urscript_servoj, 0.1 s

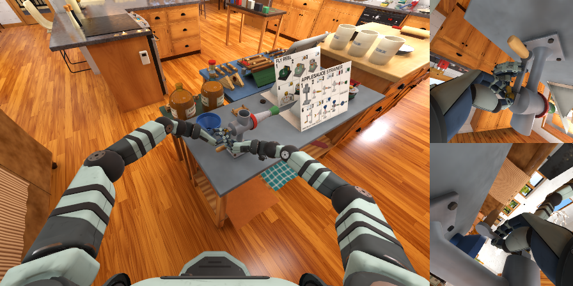R joints 55 37 112 72 21 -31 152, 622 -68 101, 82 50 -27, -51 86 3, 4, tips 12 31 105, 19 47 105, 5 48 105, -8 37 47. L joints 76 21 94 56 32 -48 117, 611 -45 170, 52 -86 0, 75 45 49, 11, tips 13 -25 105, 20 -51 106, 6 -46 106, -8 -34 55. Torso joints 748. Base. Head 0 50. Camera 133 -1 676, 64 0 -77, 0 -100 0
servoj([0.9555, 0.6508, 1.9465, 1.2561, 0.3731, -0.5350, 2.6527]) # right
rq_move(243) # right
set_thumb([0.012, 0.031, 0.105]) # right
set_index([0.019, 0.047, 0.105]) # right
set_middle([0.005, 0.048, 0.105]) # right
set_ring([-0.008, 0.037, 0.047]) # right
servoj([1.3324, 0.3597, 1.6340, 0.9809, 0.5584, -0.8394, 2.0497]) # left
rq_move(220) # left
set_thumb([0.013, -0.025, 0.105]) # left
set_index([0.020, -0.051, 0.106]) # left
set_middle([0.006, -0.046, 0.106]) # left
set_ring([-0.008, -0.034, 0.055]) # left
set_torso([0.748])
set_base([0.000, 0.000, 0.0000])
set_head([0.0001, 0.8716])

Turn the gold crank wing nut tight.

rq_move(255) # right
set_thumb([0.014, 0.049, 0.098]) # right
set_index([0.017, 0.035, 0.100]) # right
set_middle([0.004, 0.041, 0.102]) # right
servoj([1.3329, 0.3583, 1.6331, 0.9768, 0.5576, -0.8404, 2.0494]) # left
rq_move(255) # left
set_thumb([0.015, -0.046, 0.097]) # left
set_index([0.018, -0.038, 0.102]) # left
set_middle([0.005, -0.038, 0.100]) # left
set_ring([-0.008, -0.034, 0.053]) # left
set_base([0.000, 0.000, -0.0001])
